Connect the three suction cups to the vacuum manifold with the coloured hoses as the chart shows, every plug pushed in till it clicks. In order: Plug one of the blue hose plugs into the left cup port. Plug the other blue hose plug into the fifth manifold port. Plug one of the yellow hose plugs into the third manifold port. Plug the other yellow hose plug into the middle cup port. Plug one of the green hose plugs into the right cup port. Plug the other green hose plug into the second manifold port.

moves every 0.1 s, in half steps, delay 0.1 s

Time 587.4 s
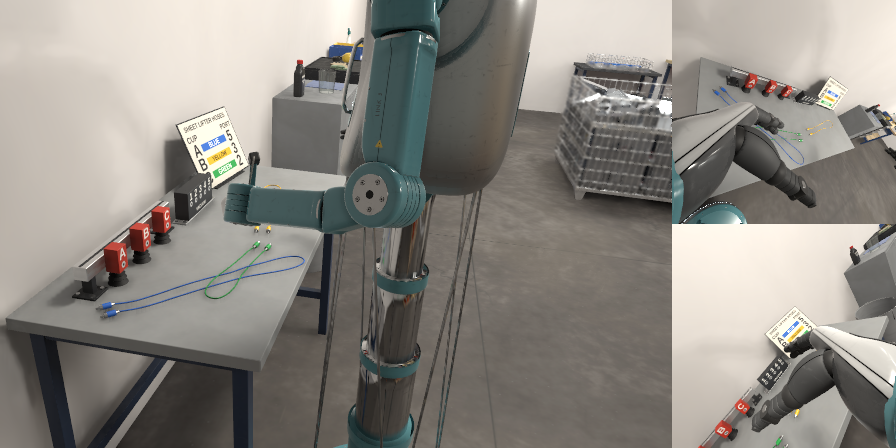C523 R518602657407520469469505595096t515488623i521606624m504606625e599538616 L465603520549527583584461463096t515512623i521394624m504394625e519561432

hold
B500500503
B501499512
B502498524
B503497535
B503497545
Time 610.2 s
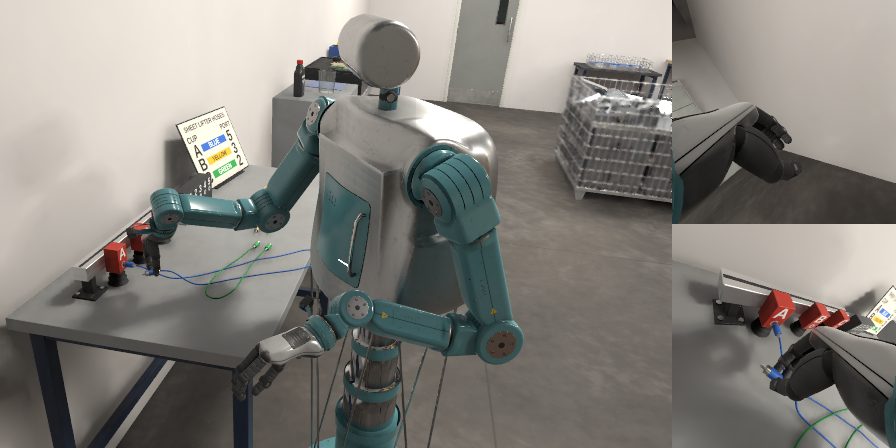C523 R394668559503599488450511586007t515534624i522558626m504555625e465635583 L470651431447582478555552565030t515476624i521431626m504431625e581639462

R556488610488516492500
R533498619487518491500
R507506625485520490500
R489512628486520488500
R479512621486518488500
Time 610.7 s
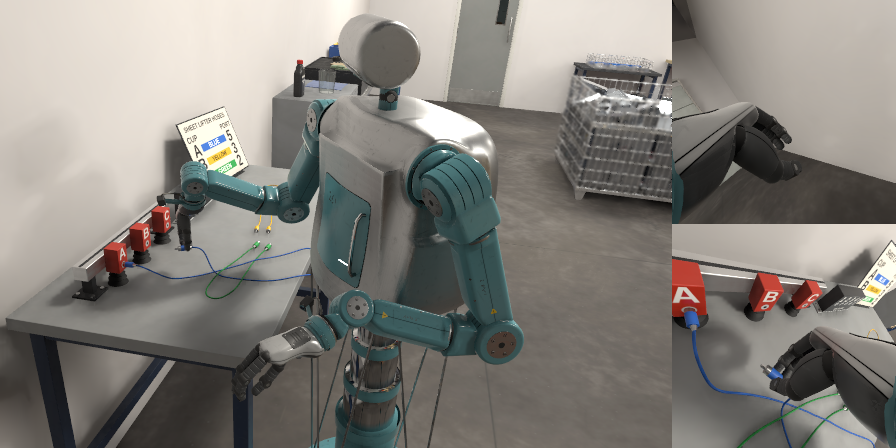C523 R406666589506597475465525590007t515534624i522558626m504555625e478635602 L470651431447582478555553565030t515476624i521431626m504431625e581639462

R480508609488518489500
R484506593490514493500e480474533
R487504573493512496500
R491502549495508497500
R495500521
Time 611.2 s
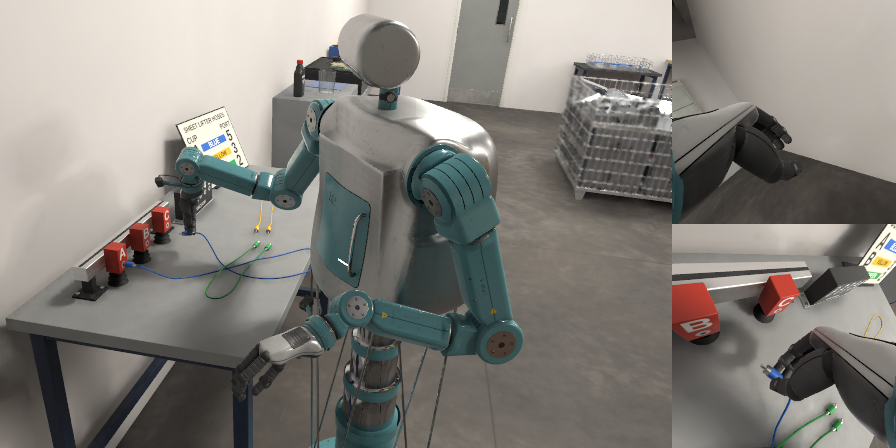C523 R401668615510592463481538590007t515534624i522558626m504555625e473629610 L470651431447582478555553565030t515476624i521431626m504431625e581639462

R499500504
hold
hold
B499497497
B498488490
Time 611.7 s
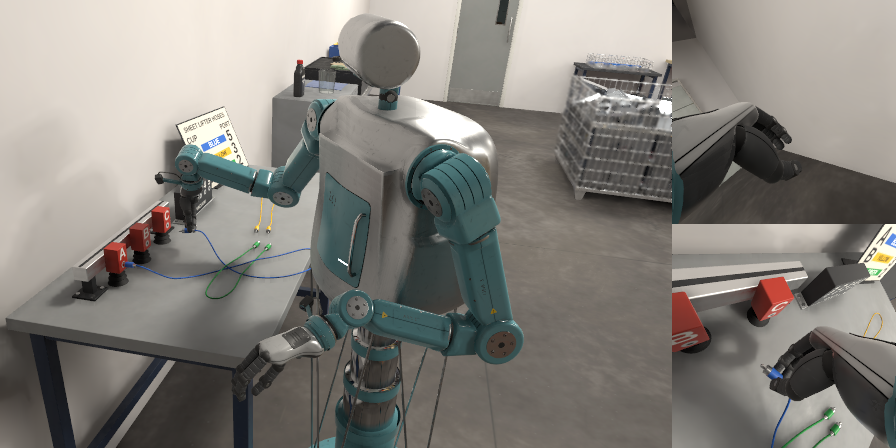C523 R401668618510592462482539590007t515534624i522558626m504555625e473628611 L470651431447582478555552565030t515476624i521431626m504431625e581639462

B496475481
B494462472
B492452464
B490445458
B489441455
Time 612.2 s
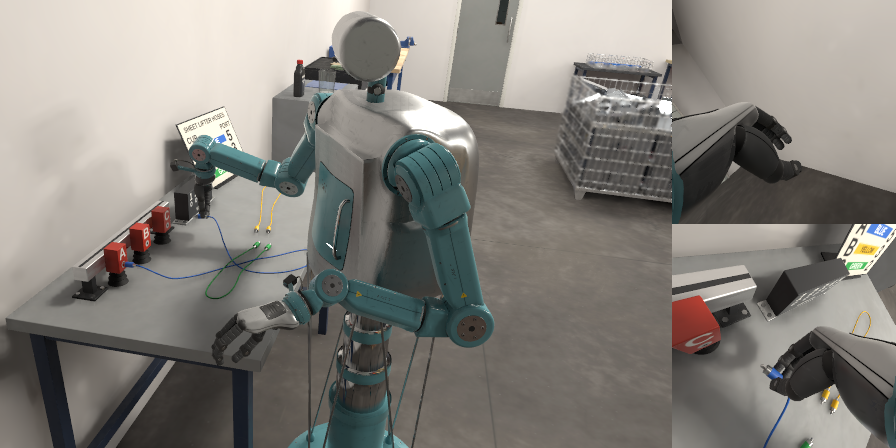C523 R406668650506592462491539592007t515534624i522558626m504555625e476628631 L456651456445582484561552559030t515476624i521431626m504431625e571639474

B489441454
B490444456
B491449460
B493457467
B495467475
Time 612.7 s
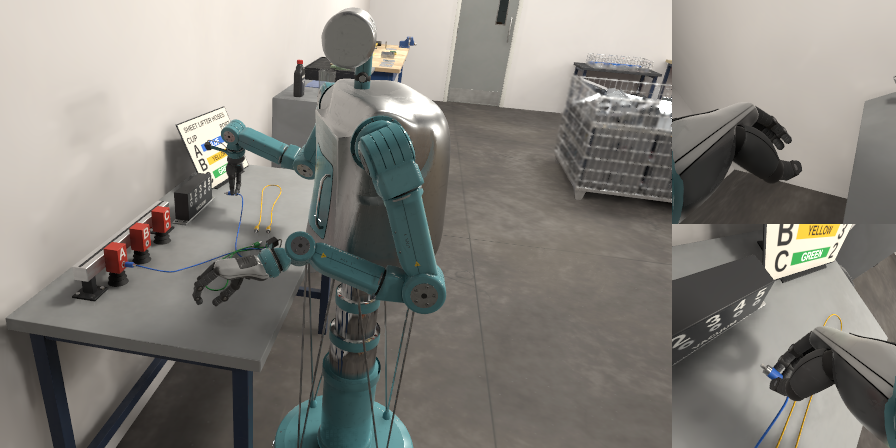C523 R422668701500592461507539592007t515534624i522558626m504555625e488628672 L438651502443582493570553548030t515476624i521431626m504431625e555639500

B497480484
B498492493
hold
hold
hold
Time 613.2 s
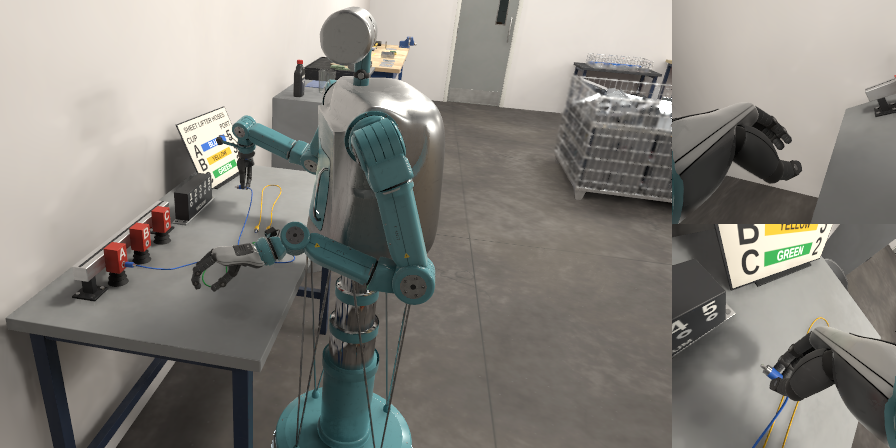C523 R427668713498592461511539591007t515534624i522558626m504555625e493628684 L436651513443582496572553545030t515476624i521431626m504431625e551639509

hold
hold
hold
hold
hold
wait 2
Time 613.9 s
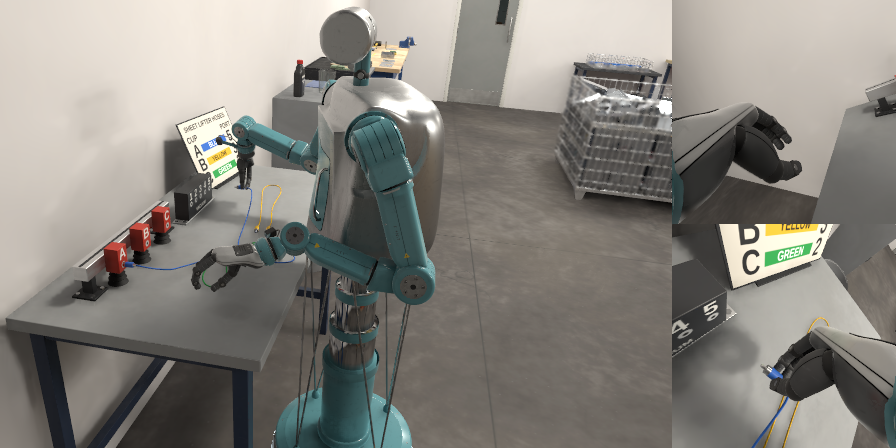C523 R427668713498592461511539591007t515534624i522558626m504555625e493628684 L435651513443582496572553545030t515476624i521431626m504431625e551639509

hold
hold
R478506504500504500500
R454514508500508500500
R436518513502510501500
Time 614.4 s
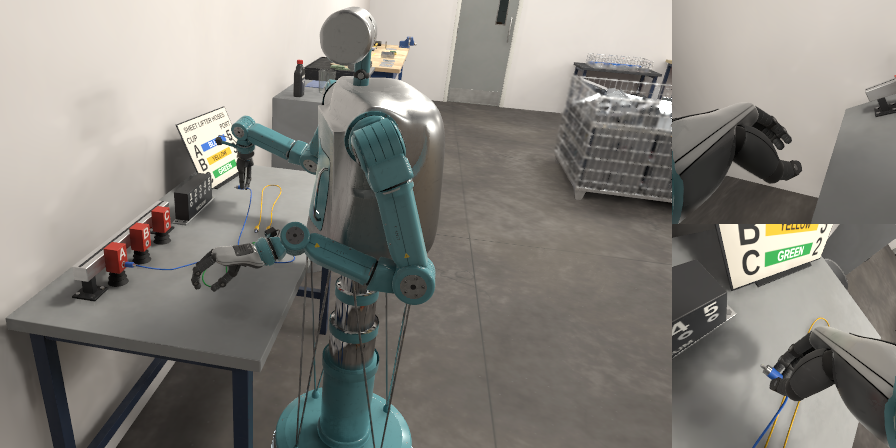C523 R426669713498592461512539591007t515534624i522558626m504555625e492628684 L436651513443582496572553545030t515476624i521431626m504431625e551639509

R431518514501512503500
R433514513501510503500
R440510510502506501500
R454504508
R467500507
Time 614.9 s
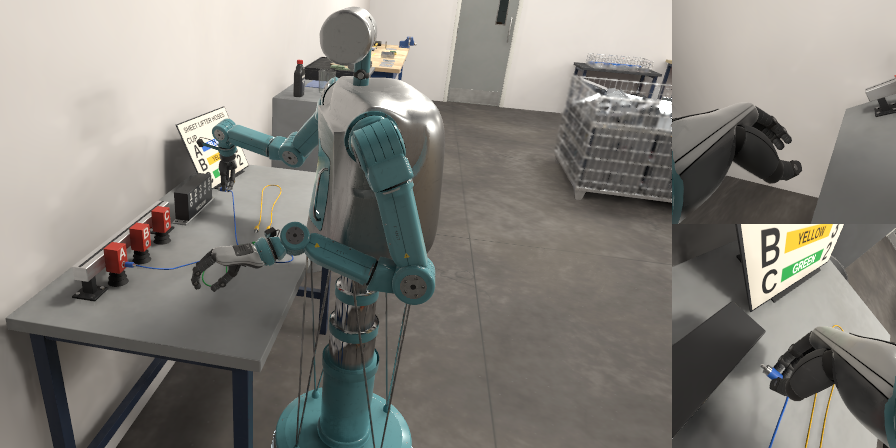C523 R409673716494592461519539590007t515534624i522558626m504555625e474621682 L435651513443582496572553545030t515476624i521431626m504431625e551639509

R479498505
R488500504
R489500502502502501500
R488498499500504500500
R484496499500506500500
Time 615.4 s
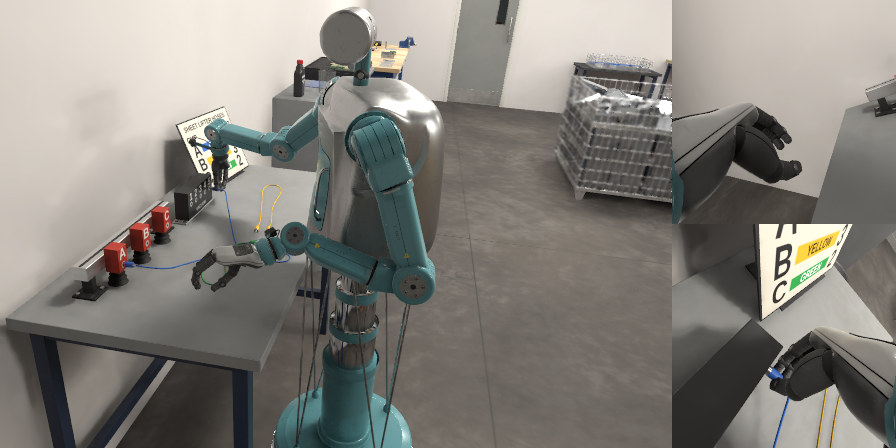C523 R403673717494592462520539590007t514534624i522558626m504555625e468617681 L436651513443582496572553545030t515476624i521431626m504431625e551639509

R479496498500506500500
R478494497500504500500
R475494498500504500500
R472494498
R472494498501502503500
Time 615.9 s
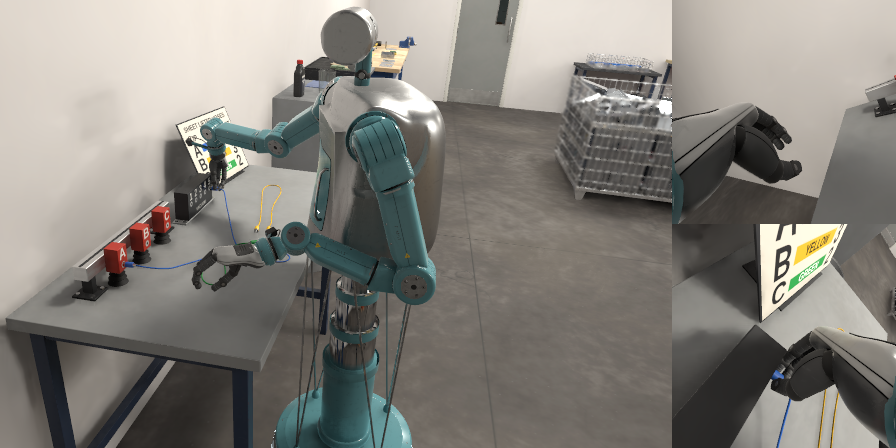C523 R401672717494592462526538589007t513535624i521558626m504556626e463614680 L436651513443582496572553545030t515476624i521431626m504431625e551639509

R478494497
hold
hold
hold
R486494496
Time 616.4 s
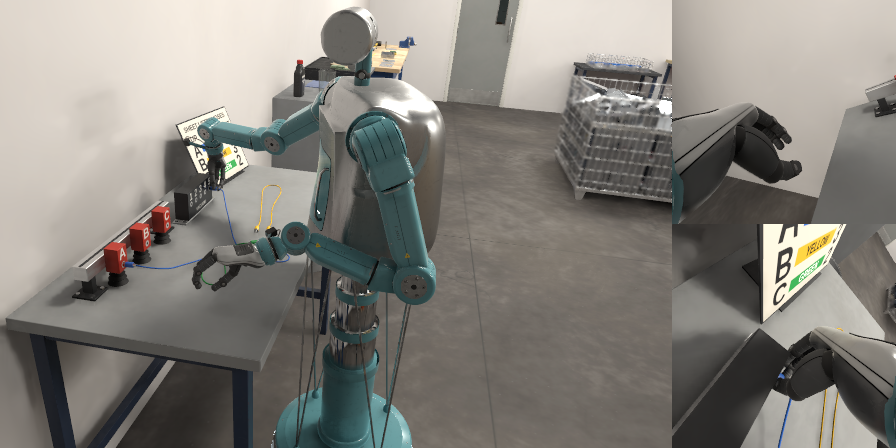C523 R400672718495592462527538589007t512536623i521559626m504557626e460612680 L436651513443582496572553545030t515476624i521431626m504431625e551639509

R492496497
R499498497499500504500
R507498497
R507498497
hold
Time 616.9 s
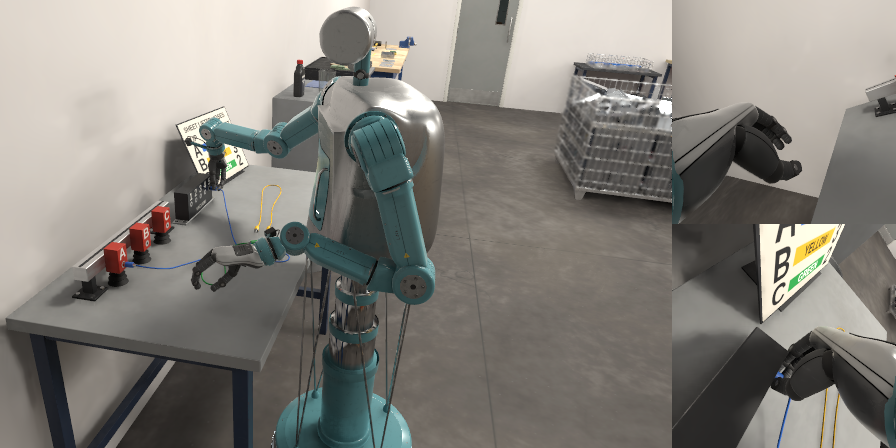C523 R401672717493592463526538589007t514536624i522559626m504557626e463614680 L435651513443582496572552545030t515476624i521431626m504431625e551639509

hold
R501500498
R498498499t502512496i499491496m500497497
R500496500t501499499i499502498m500506498
R501490503t501490500i500509499m500512499
R508468510t501488501i499510500m500512501
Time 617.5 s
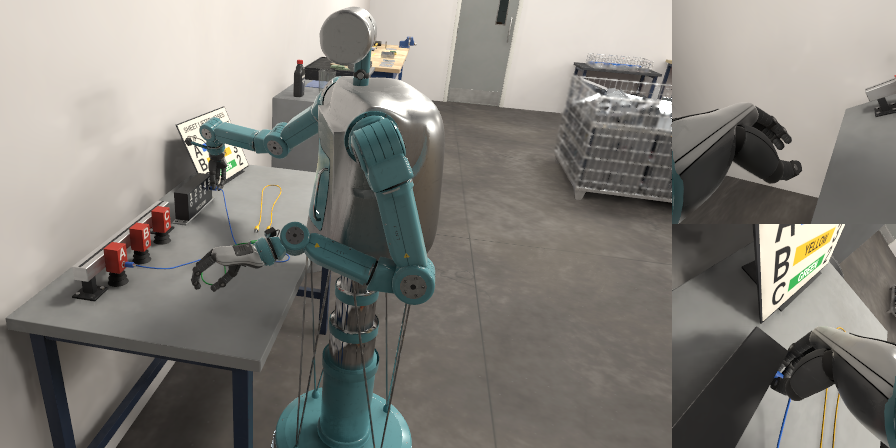C523 R401672717493592462526538589009t514535624i522560626m504558625e463614680 L435651513443582496572553545030t515476624i521431626m504431625e551639509

R515448513502496501500m500507501
R526452501507482507500t500496500i500503500
R534468482515468513500t500499500
R540482466523458520500
R543494454526448522500
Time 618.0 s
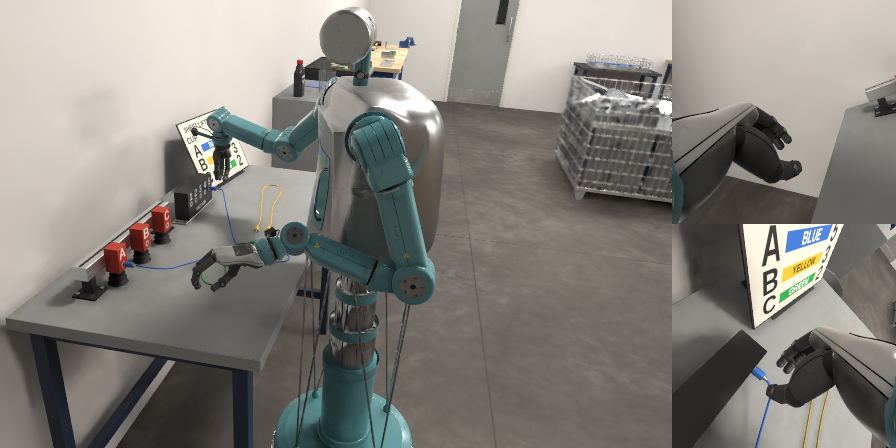C523 R406662718492594467513533593030t515524624i521570625m504569625e474620683 L435651513443582496572552545030t515476624i521431626m504431625e551639509

R545504448529444525500e630542503
R545506448529442525500
R546506446528442526500
R547504447528442526500
R548506446529442525500
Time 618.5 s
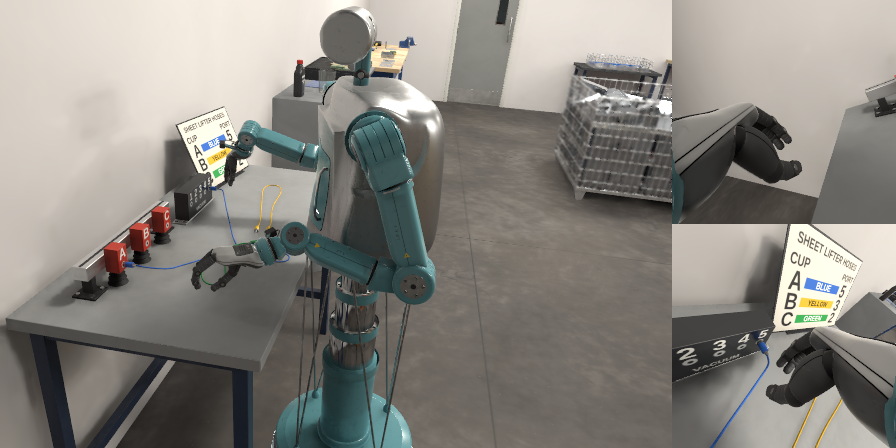C523 R417662706482598487461505592031t515524624i521570625m504569625e507630684 L435651513443582496572553545030t515476624i521431626m504431625e551639509

R552510444530442523500
R560516436533444520500
R567524425536446515500
R574532415538448511500e606468458
R579536411538450508500
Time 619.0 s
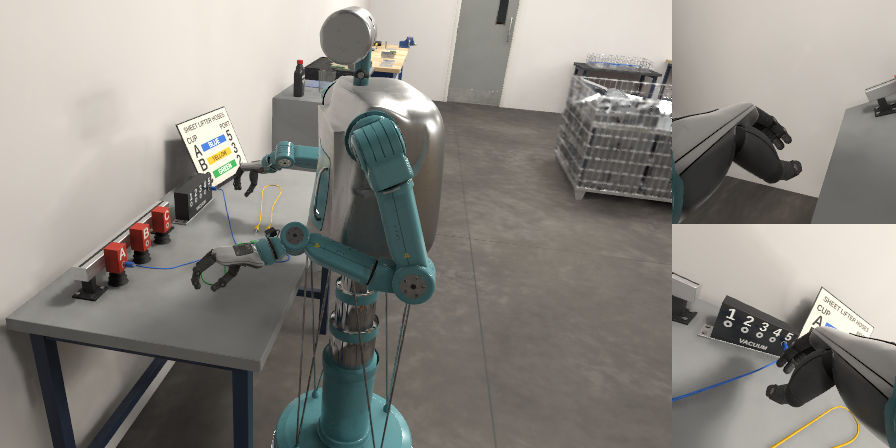C523 R431665690466594503423470556031t515524624i521570625m504569625e540625678 L436651513443582496572553545030t515476624i521431626m504431625e551639509

R576534416535454509500
R569530423532458507500
R556526434527464506500
R543522450521472505500
R528514468513482502500
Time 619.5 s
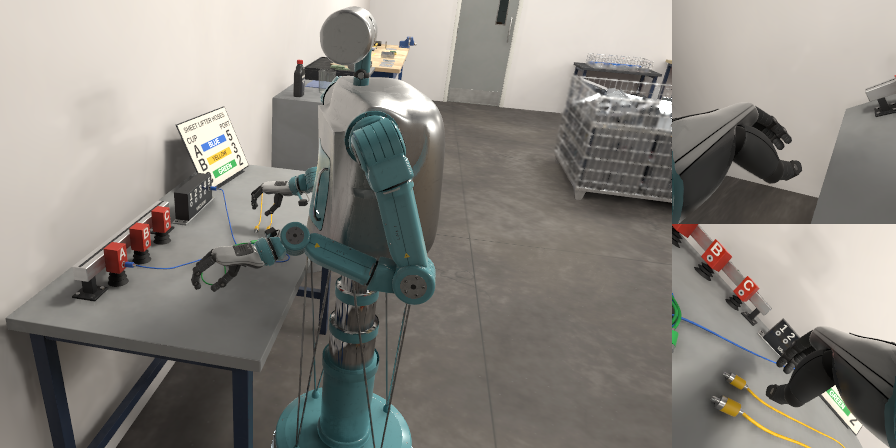C523 R450673669455588517412453510031t515524624i521570625m504569625e561618662 L436651513443582496572553545030t515476624i521431626m504431625e551639509

R511506488
R501502498
hold
hold
R486504503494496484500t500503500i500497500m500498500
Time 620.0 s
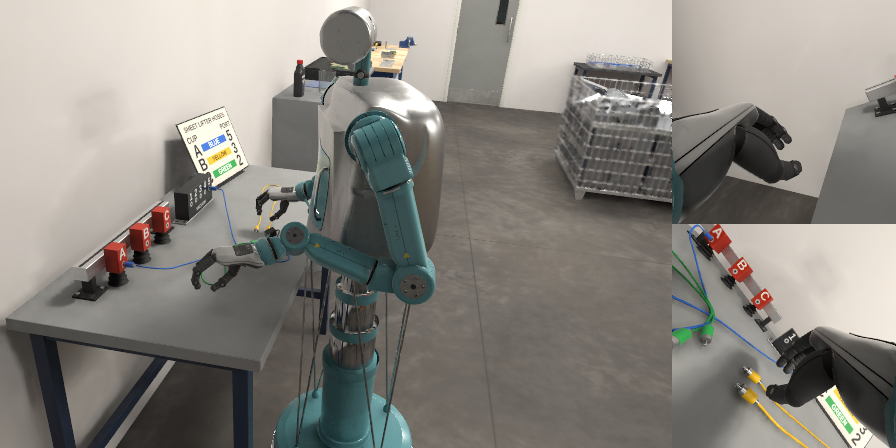C523 R453675665453586519412452500031t515524624i521570625m504569625e564617657 L435651513443582496572553545030t515476624i521431626m504431625e551639509

R474510502488492468500t500505499
R466518504484490453500t500502500i500499500e400472674
R464522503482490447500t500505499i500497499m500498499e370468658
R468522498483488450500t501510498i500493499m500496499e364464628
R474524499486490459500t500499500i500500501m499500500e382466587
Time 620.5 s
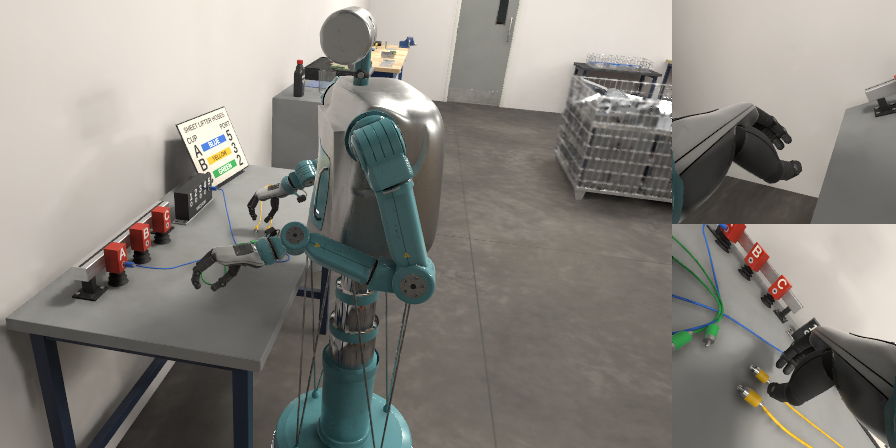C523 R448679666480598507402481497024t515528624i521567625m504567625e544612690 L436651513443582496572553545030t515476624i521431626m504431625e551639509

R484526502492494476500i500503501m500501501
R494528501
R500518500i500501500
hold
hold
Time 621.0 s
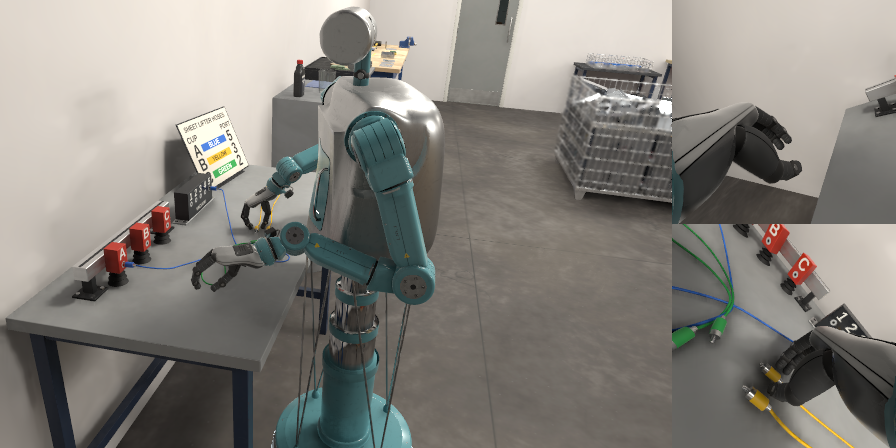C523 R445685665500600500400500493025t515527624i521567626m504567626e528609700 L436651513443582496572553545030t515476624i521431626m504431625e551639509

R500504500t500502501i500496500m500496500
R501508498t500504501i500494500m500494500
Rt500505501i500494500m500494500
Rt500506500i500494500m500494500
Rt500508499i500494499m500494499
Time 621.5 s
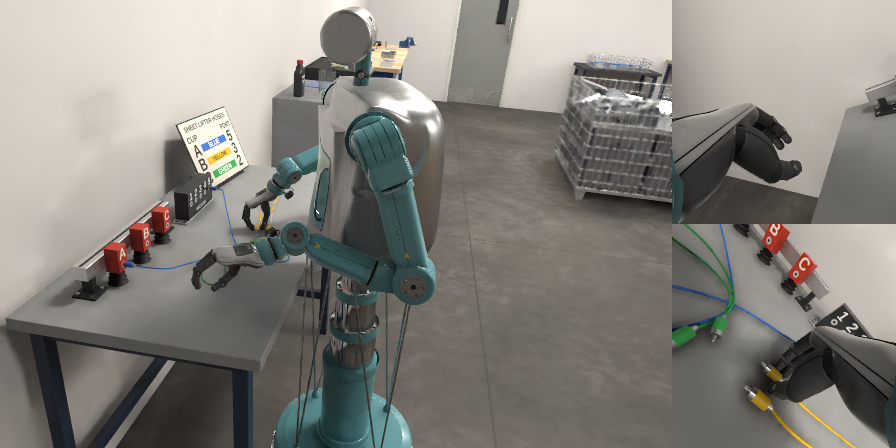C523 R445686665500600500400500493017t515529625i521561626m504561626e528609700 L436651513443582496572553545030t515476624i521431626m504431625e551639509

R499506502t501509499i500494500m500494500
Rt500503499i500499500m500495500
Rm500495500
Rt501509498i499494498m500499499
Rt502517495i499489496m500498497
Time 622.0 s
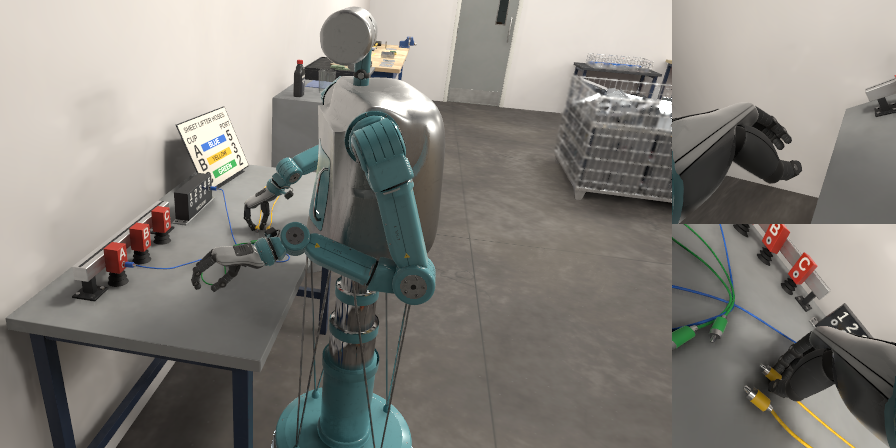C523 R445686665500600500400500493010t515531625i521558626m504554626e528609700 L436651513443582496572553545030t515476624i521431626m504431625e551639509

Rt502524492i499486495m500496497
Rt502524491i499486494m500495497
Rt503523492i499485494m500494497
R499490502500502500500
R498464503498506499500
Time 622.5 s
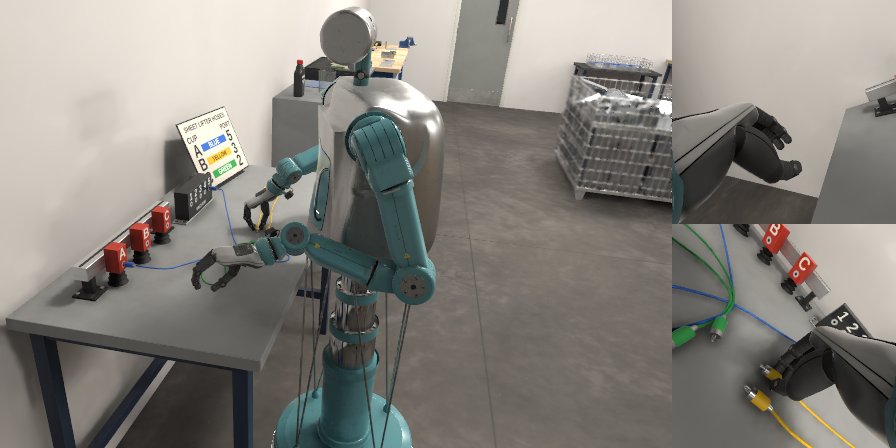C523 R445686665500600500400500493007t514533625i522557626m504554625e528609700 L436651513443582496572553545030t515476624i521431626m504431625e551639509

R491452513494520498500
R483462525491540496500
R476476532487556494500
R471480536484562494500e496538473
R472482539483564493500
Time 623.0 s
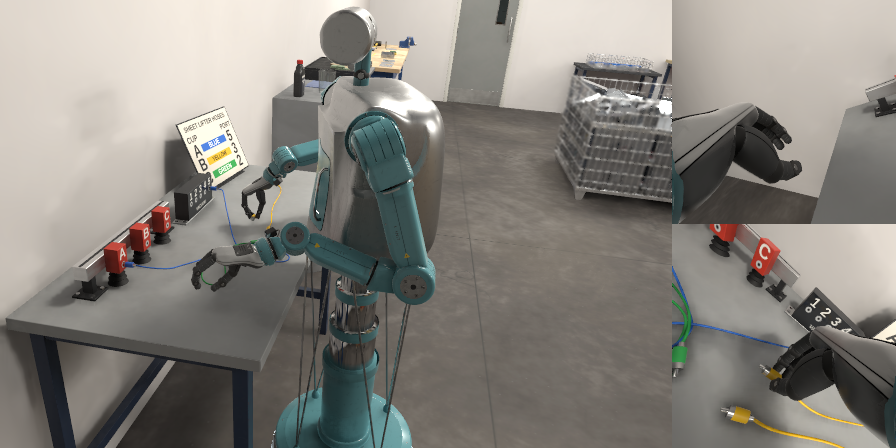C523 R441677670502600491403504525007t514533625i522557626m504554625e529611699 L436651513443582496572553545030t515476624i521431626m504431625e551639509

R473484540484564492500
R473486540485564490500
R472486539485564490500
R472490539486564486500
R472492539485562483500
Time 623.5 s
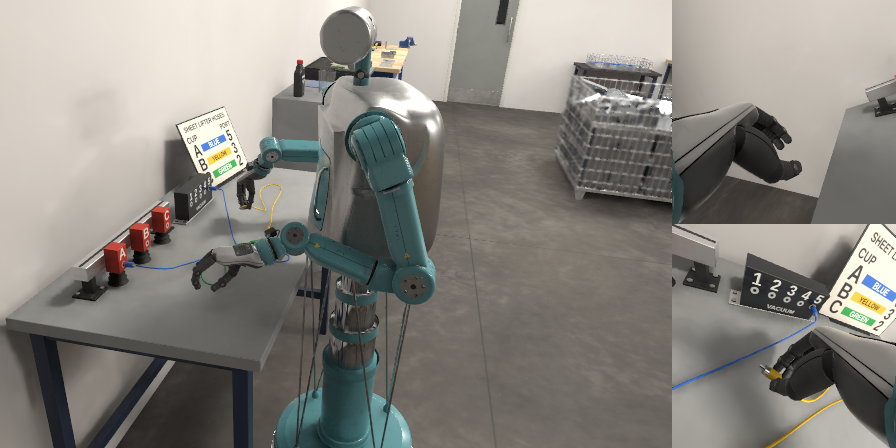C523 R434672680500597475435519573007t514533625i522557626m504554625e523621692 L436651513443582496572553545030t515476624i521431626m504431625e551639509

R472494539485562480500
R472496539484560477500e422514491
R474496535486556478500
R476494532486552481500
R480494525488544485500
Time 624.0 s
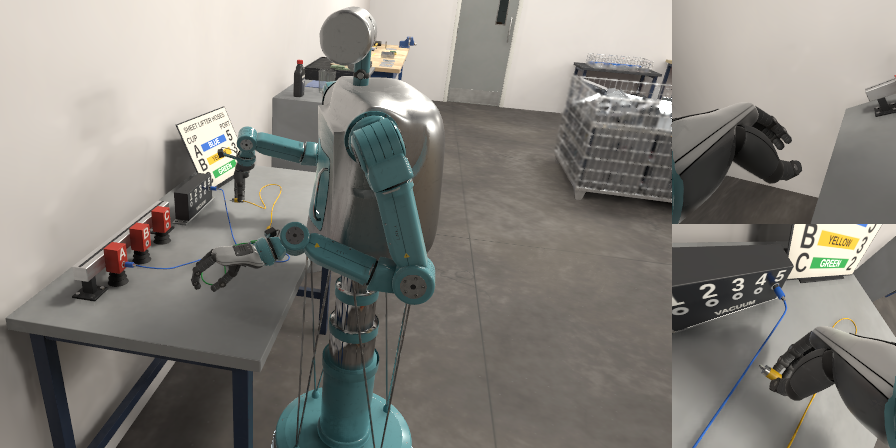C523 R426671690500592460488539591007t514533625i522557626m504554625e504627688 L435651513443582496572552545030t515476624i521431626m504431625e551639509

R485496522492534487500
R490498515496522492500
R496498507498510496500
hold
hold
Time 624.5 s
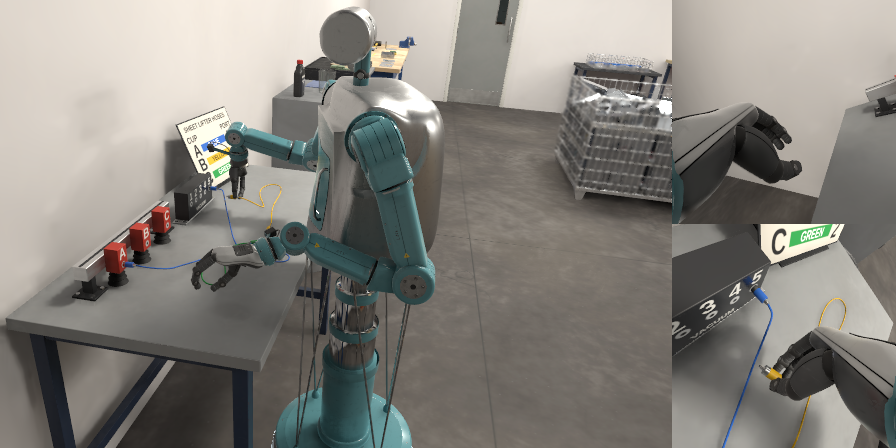C523 R423670693498589455512545588007t514533625i522557626m504554625e494627686 L435651513443582496572553545030t515476624i521431626m504431625e551639509

hold
R478506504502506501500
R454510510502512501500
R439512512501514503500
R433512513502516504500
R436508513502514504500
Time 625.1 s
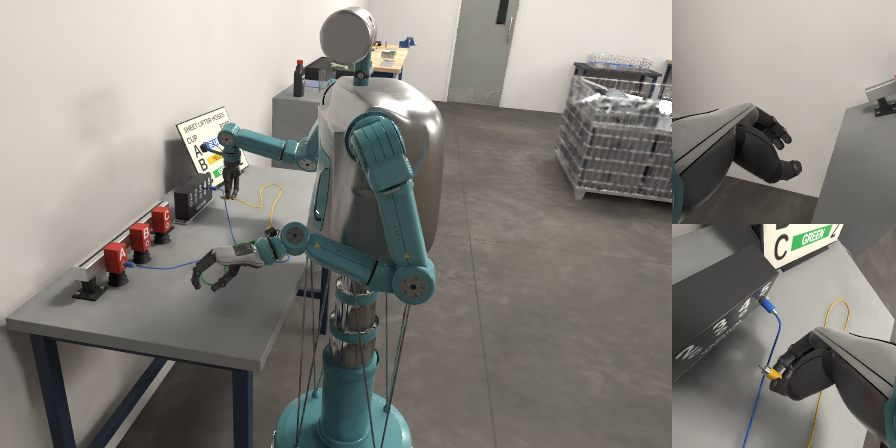C523 R415672695494589455517545588007t514533625i522557626m504554625e486626684 L435651513443582496572553545030t515476624i521431626m504431625e551639509

R444504511502508501500
R456502509502504501500
R467502507
R481500504
R489500502
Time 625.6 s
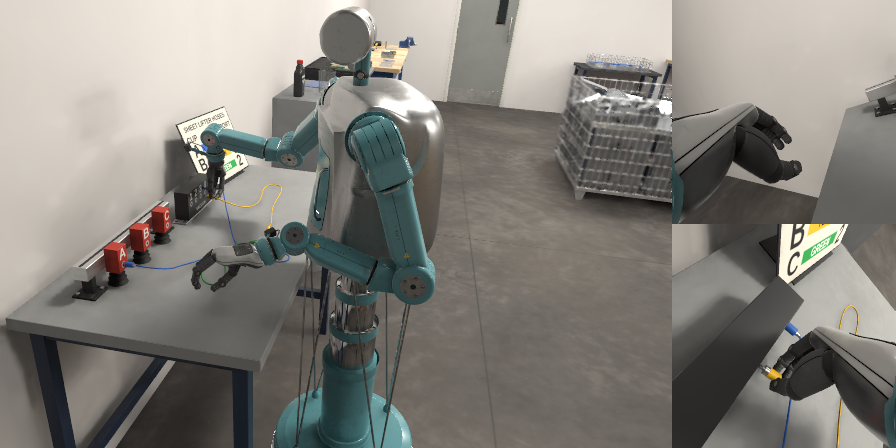C523 R401673698490590457523544587007t514533625i522557626m504554625e472621680 L435651513443582496572553545030t515476624i521431626m504431625e551639509

R490498501500502500500
R487498501498504499500
R483496500498504499500
R479496498500504500500
R478494497500506500500
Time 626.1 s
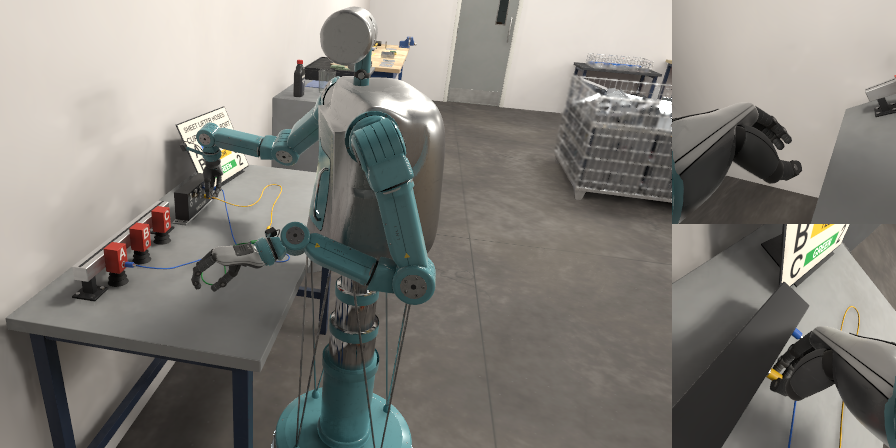C523 R399673698491590456526544586007t513534625i522557626m504555625e468619679 L436651513443582496572553545030t515476624i521431626m504431625e551639509

R477494499500506500500
R475494498
R475492498501502503500
R477494499
R482496498
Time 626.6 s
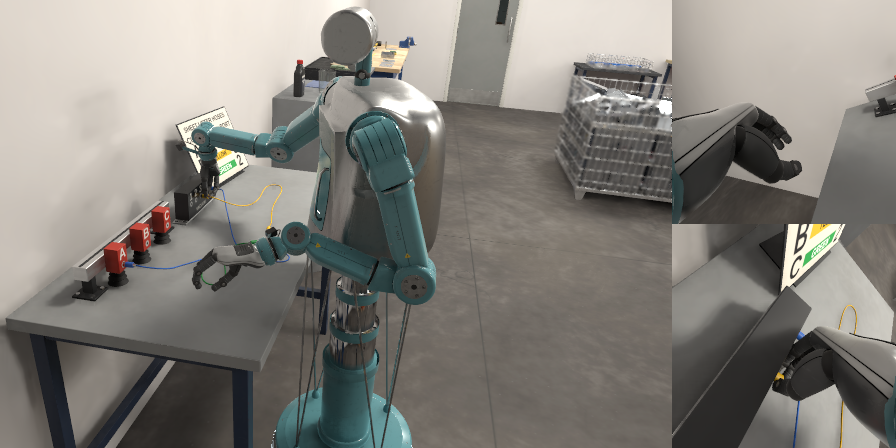C523 R397672698491590457530544585007t510535624i522558626m503556625e464617677 L436651513443582496572553545030t515476624i521431626m504431625e551639509

hold
hold
hold
R489494498
R496494499
R503496499
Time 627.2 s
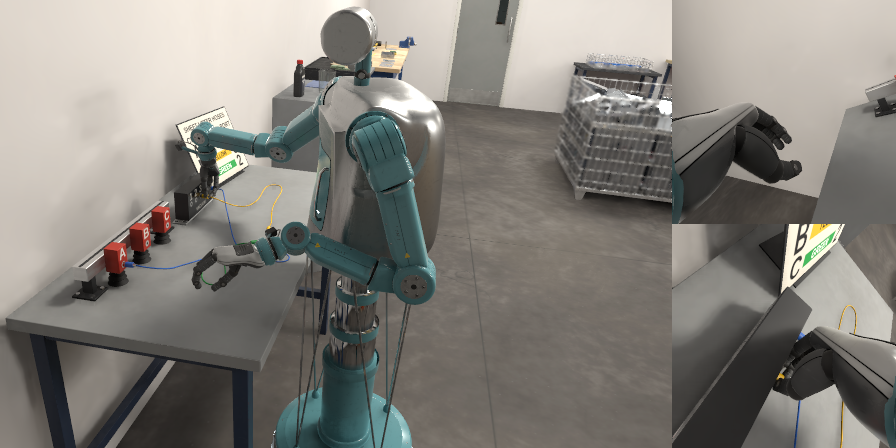C523 R396672698491590457530543585007t510536624i522558626m503557626e464617677 L436651513443582496572553545030t515476624i521431626m504431625e551639509

R508496498
hold
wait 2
Rt504518494i498487495m501494498
R500498500t503507497i499496497m501502499
R501496503t503494500i500507499m500510500
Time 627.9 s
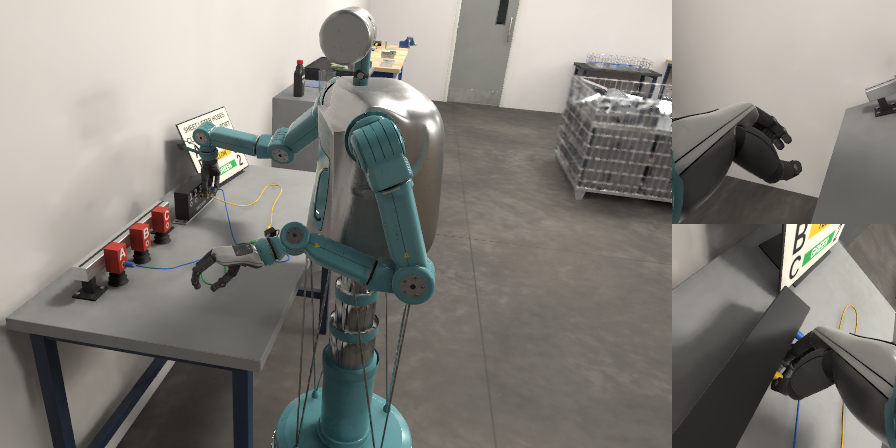C523 R397672698489590457529544585007t513535624i522558626m504556625e466618678 L435651513443582496572552545030t515476624i521431626m504431625e551639509

R502490504t502489500i500511499m500513500
R508468513t502488500i499511500m500511500
R519452515500498500500t500493500i499506500m500505500
R537454503509482508500t500498500
R554466484518464517500e595532538
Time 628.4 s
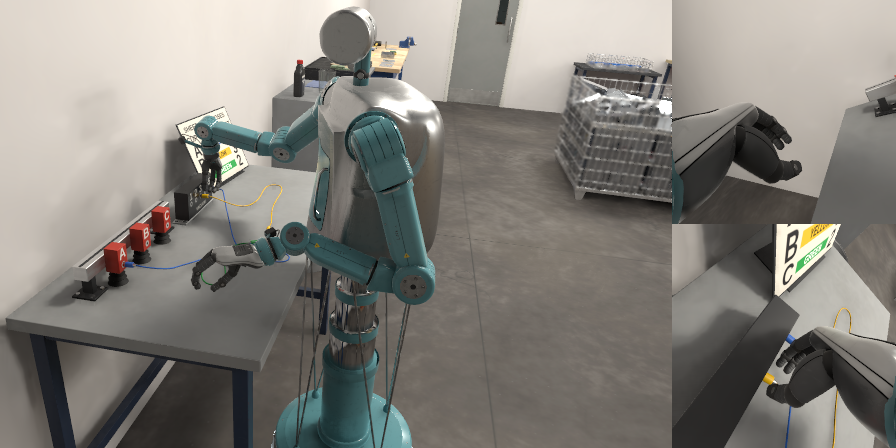C523 R399666700489590457529544585031t515524624i522570625m504570625e468618680 L435651513443582496572552545030t515476624i521431626m504431625e551639509

R567484468524450521500
R571496459526444522500
R572504454527442525500
R570506453527442525500
R570508453526442522500
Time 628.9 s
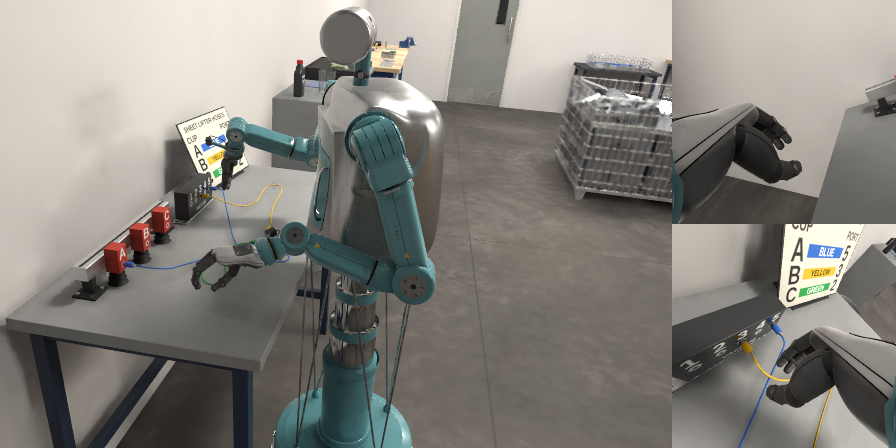C523 R416662693486595473482525595031t515524624i521570625m504570625e499625689 L435651513443582496572552545030t515476624i521431626m504431625e551639509

R572510454528442519500
R572514454530442516500e615462512
R571520451531440511500e603454511
R570522453530440508500e589452507
R569524455532442507500e581452501
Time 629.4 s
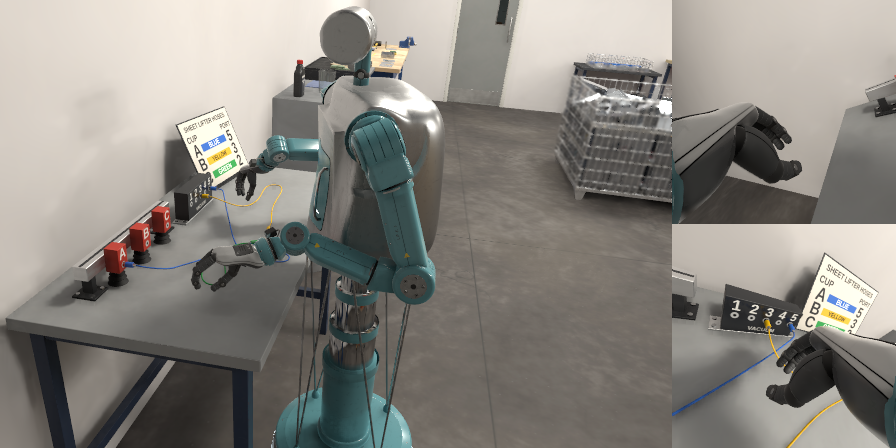C523 R434665681481598491433493573031t515524624i521570625m504570625e530618693 L436651513443582496572553545030t515476624i521431626m504431625e551639509

R570524453533442508500e574450497
R569524455533442508500e569454491
R566524460530446506500
R558520464525452505500
R546516471521462505500
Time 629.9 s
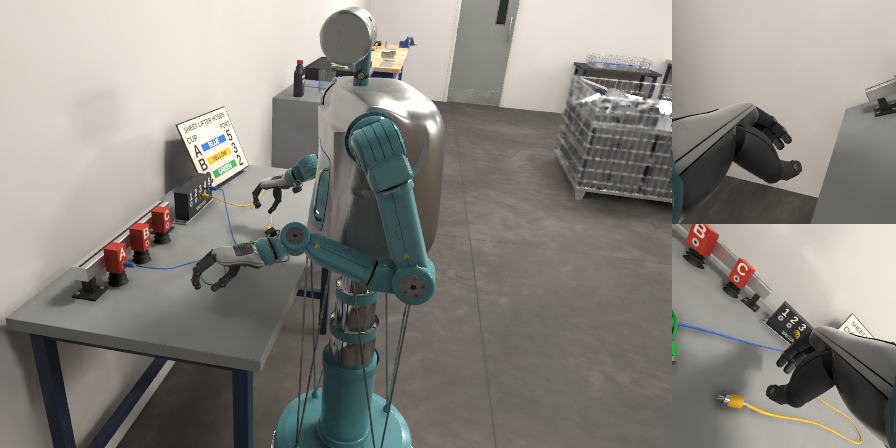C523 R452671670474596509407473524031t515524624i521570625m504570625e549606691 L436651513443582496572552545030t515476624i521431626m504431625e551639509

R536514479517470504500
R521508487509482501500
R508504496
hold
hold
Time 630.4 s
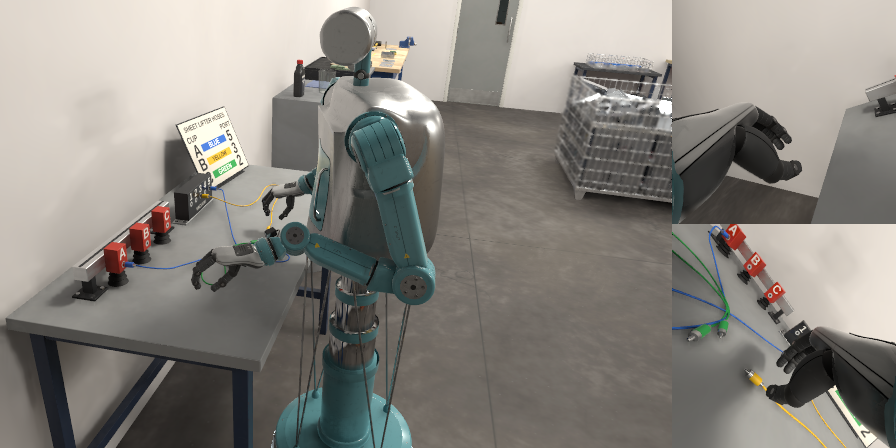C523 R460674665469594514405469498031t515524624i521570625m504570625e556602687 L436651513443582496572553545030t515476624i521431626m504431625e551639509

hold
hold
hold
R497498501
hold
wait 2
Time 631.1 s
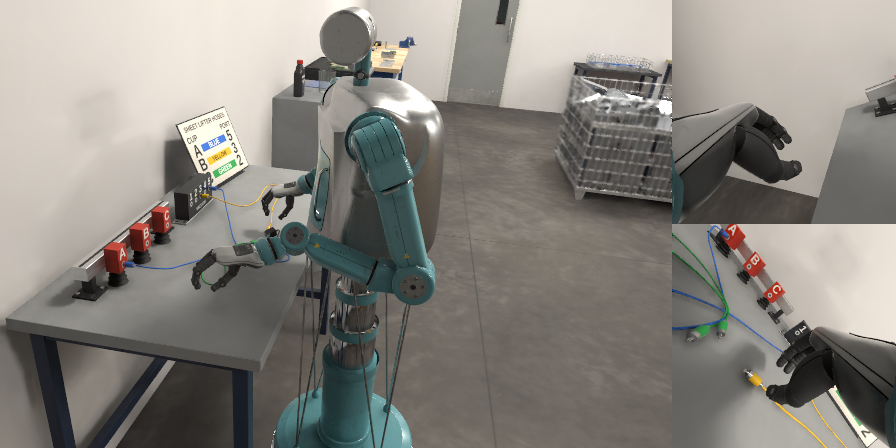C523 R460674665469594514405469499031t515524624i521570625m504570625e556602688 L435651513443582496572553545030t515476624i521431626m504431625e551639509

R493508500495498489500
R483518500490494476500t500506500i500498500m500498500
R476524503486490467500t500502500i500499500
R476526503486490464500t500504500i500498500
R480528501490494469500t501510498i499493499m500496499
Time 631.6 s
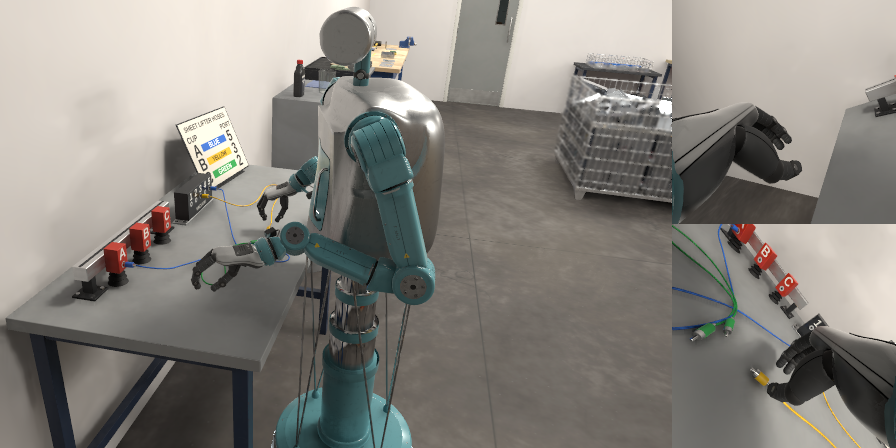C523 R457678665486599505401486496026t515527624i521568625m504568625e542599700 L435651513443582496572553545030t515476624i521431626m504431625e551639509

R486528500491496477500t500501500i499500500m500499500
R493528503t500497500i500501500e455498513
R499526502e483508500
R500516500e498510496
Re501504498
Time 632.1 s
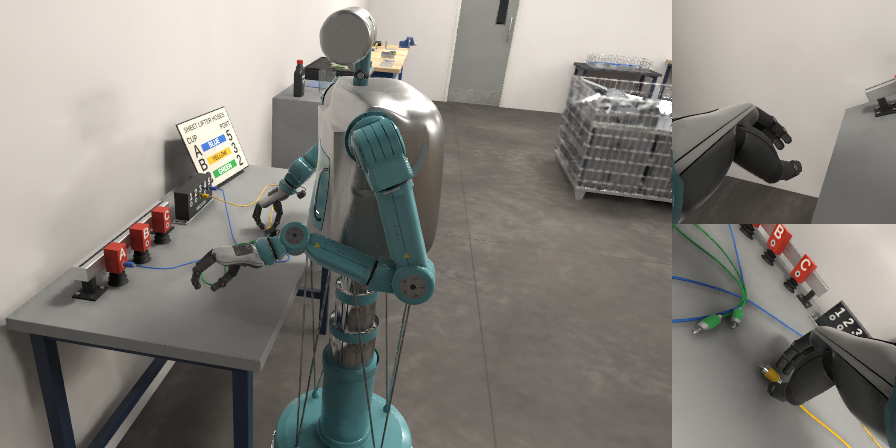C523 R455685665499600500400499493024t515528624i521567625m504567625e525596708 L435651513443582496572553545030t515476624i521431626m504431625e551639509

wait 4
R501500498
hold
R501500498
hold
hold
R502504501499498497500t500501500i500499500m500498500
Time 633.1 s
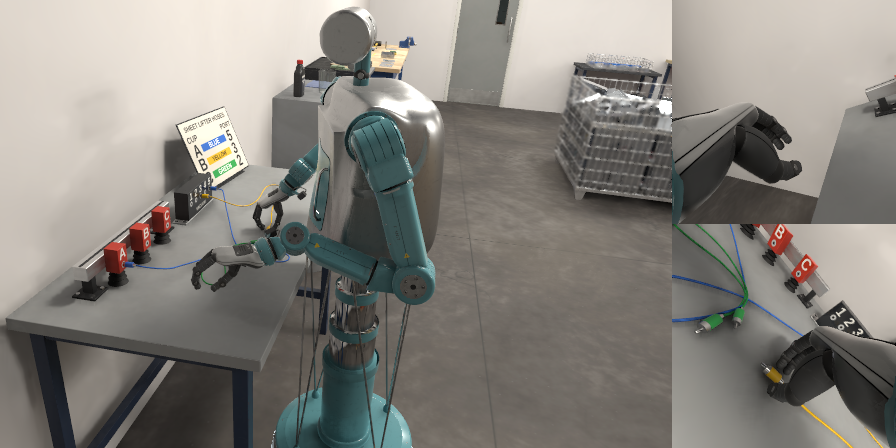C523 R455685665499600500400499493025t515527624i521567625m504567625e525597708 L435651513443582496572553545030t515476624i521431626m504431625e551639509

R502506501t500504500i500497500m500495500
R500506500
Ri500497500m500495500
Rt500503500i500497500m500495500
Rt500503500i500497500m500495500
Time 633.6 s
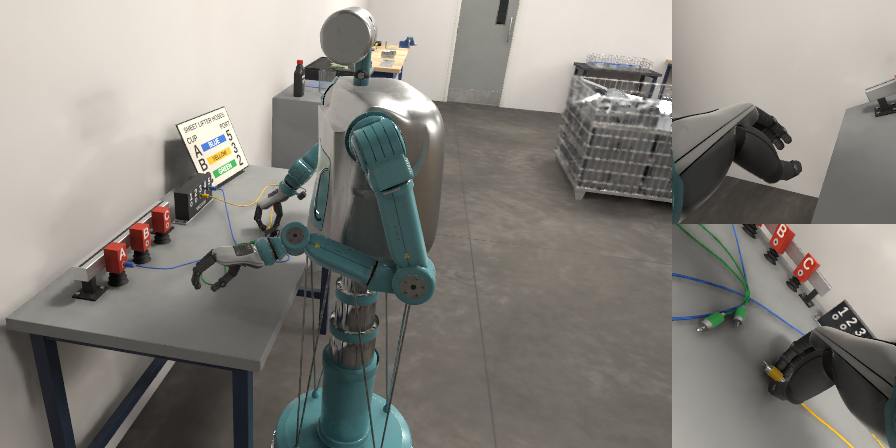C523 R455686665500600500400500493017t515530624i521564625m504561625e524597708 L436651513443582496572553545030t515476624i521431626m504431625e551639509

Rt500504500i500497500m500495500
Ri500497500m500495500
Rt501505500i500497500m500495500
Rt501506500i500496500m500497500
Rt501501500m500501500
